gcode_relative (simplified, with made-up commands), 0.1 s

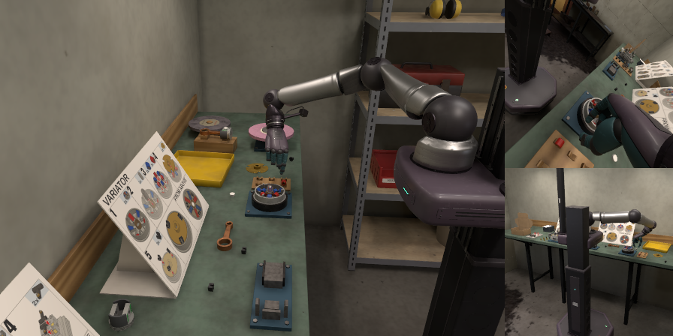R 453 -315 98, 0 -1 -100, -16 99 -1, 10, tips 15 29 124, 15 65 125, 6 43 69, -10 40 62, -22 39 56. Base. Camera 443 925 709, 8 -89 -44, -100 -9 0

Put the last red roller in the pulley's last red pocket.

G91 G1 X-1.0 Y-7.2 Z-8.6 A0.1 B0.1 C-2.0 S10.1
M100 (middle) -0.1 0.2 0.9
